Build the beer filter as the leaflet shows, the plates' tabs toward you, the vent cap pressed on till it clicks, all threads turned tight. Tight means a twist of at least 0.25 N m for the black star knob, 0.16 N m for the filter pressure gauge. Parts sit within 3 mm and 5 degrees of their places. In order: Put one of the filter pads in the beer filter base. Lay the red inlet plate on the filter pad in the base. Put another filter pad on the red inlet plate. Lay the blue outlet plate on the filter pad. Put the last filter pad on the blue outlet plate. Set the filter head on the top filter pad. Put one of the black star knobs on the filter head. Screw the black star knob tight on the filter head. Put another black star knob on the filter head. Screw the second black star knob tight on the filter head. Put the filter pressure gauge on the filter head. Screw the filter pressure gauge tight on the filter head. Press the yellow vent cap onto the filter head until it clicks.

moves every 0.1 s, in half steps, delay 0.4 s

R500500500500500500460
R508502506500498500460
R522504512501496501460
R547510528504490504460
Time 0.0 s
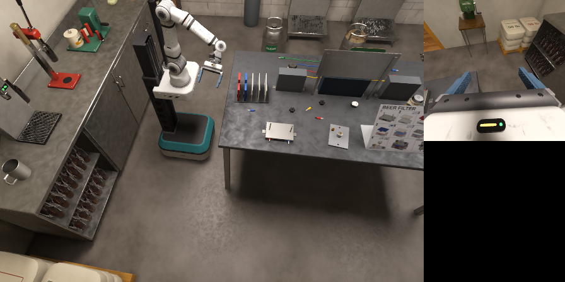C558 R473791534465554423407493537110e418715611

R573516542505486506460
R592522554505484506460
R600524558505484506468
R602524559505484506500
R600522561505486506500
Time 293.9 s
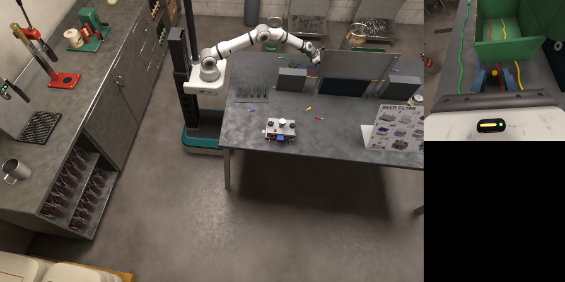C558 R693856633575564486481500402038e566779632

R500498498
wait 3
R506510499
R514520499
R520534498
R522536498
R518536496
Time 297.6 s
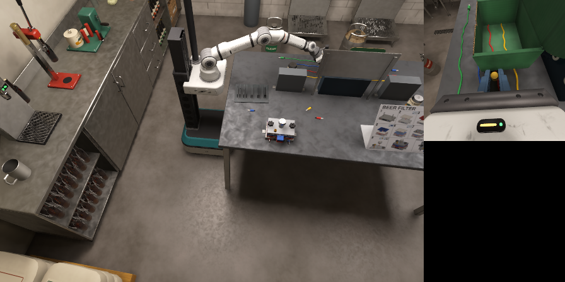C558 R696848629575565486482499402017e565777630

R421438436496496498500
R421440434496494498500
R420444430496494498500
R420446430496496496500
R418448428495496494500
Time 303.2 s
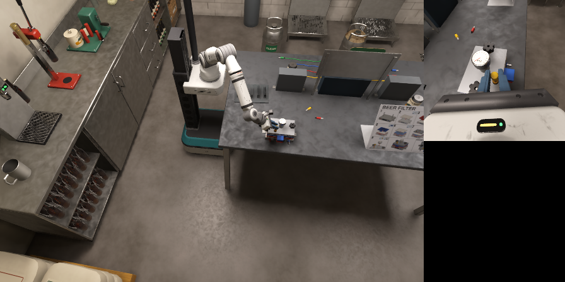C558 R579840484576564506508500400017e504751551

hold
hold
hold
R500502500
R500506500
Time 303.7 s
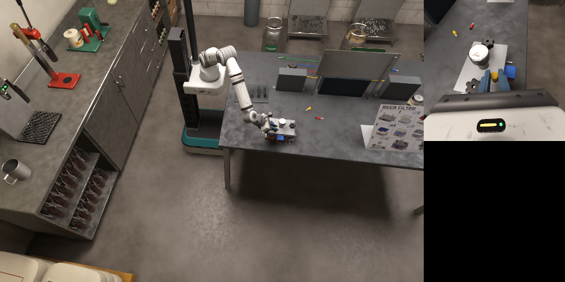C558 R579844485576564506508499400017e504752550

R500510500
R500510500
R500512502
R500514502
hold
hold
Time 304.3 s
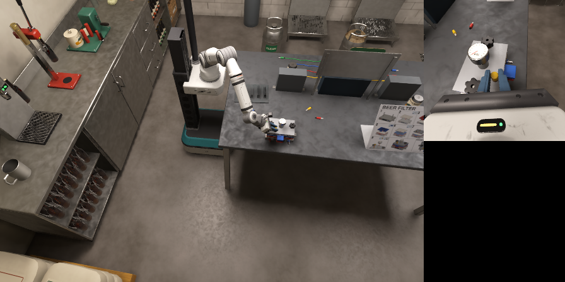C558 R579845485577564505508499400017e504753550

R500508502
R500504502
R500498502
R500494502
hold
hold
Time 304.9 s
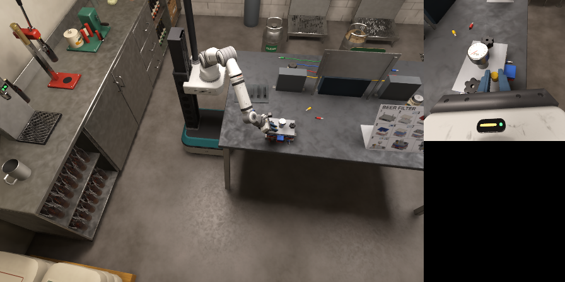C558 R579845485577564505507499400017e504753550

R498496502502500500512
R498498502
hold
hold
hold
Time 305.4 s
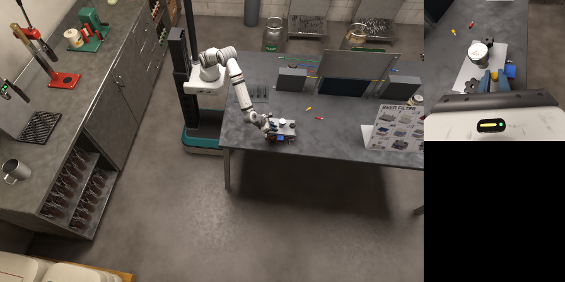C558 R579845485576565505507499400017e504752550

R500500500
hold
hold
hold
R494488499
R488474499
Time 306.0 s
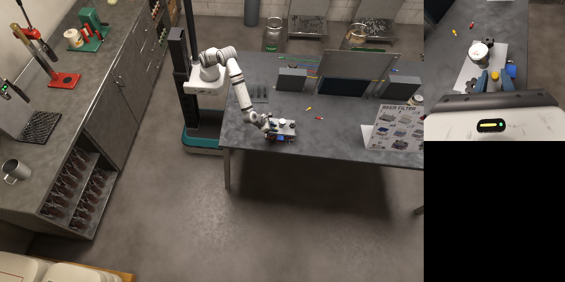C558 R579845485576565506507500400029e504753550

R476450499
R468430499500500500540
R461418510500500500540
R459416526500500500540
R456422545500498500540
R455430553500498500540
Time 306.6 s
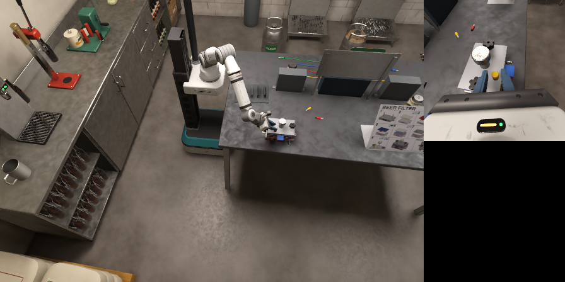C558 R575836484576564506507500400029e501748553

R461446548500500500540
R472458537500500500540
R482474524500500500540
R489486513500500500534
hold
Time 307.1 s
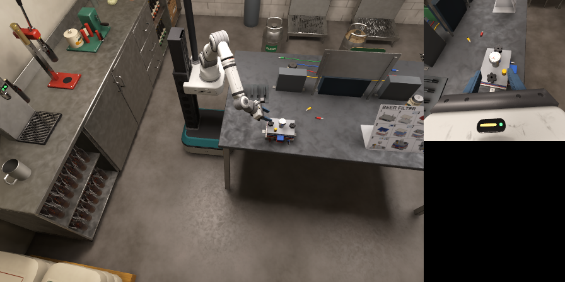C558 R564818494576564505507500400068e493734566

hold
hold
hold
R500498500
hold
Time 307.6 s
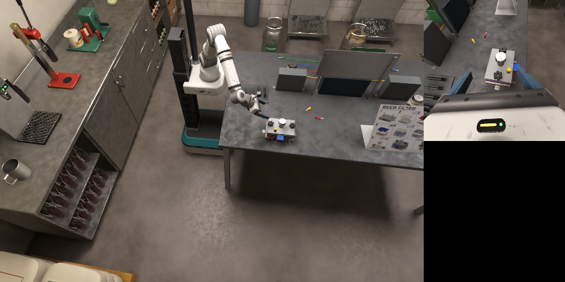C558 R561815498576564505507499400110e491731571

hold
hold
hold
hold
hold
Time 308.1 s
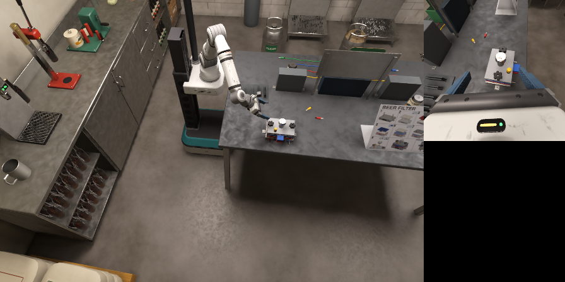C558 R561814498576564505507500400110e491731571

hold
hold
hold
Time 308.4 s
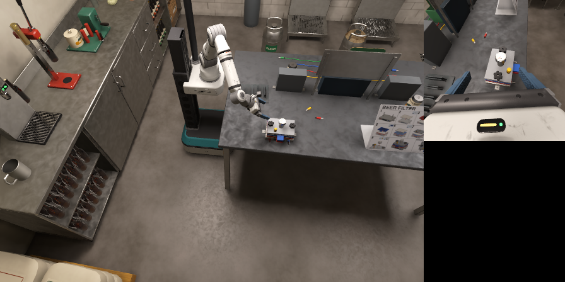C558 R561814498576564505507500400110e491731571

R500500500
done
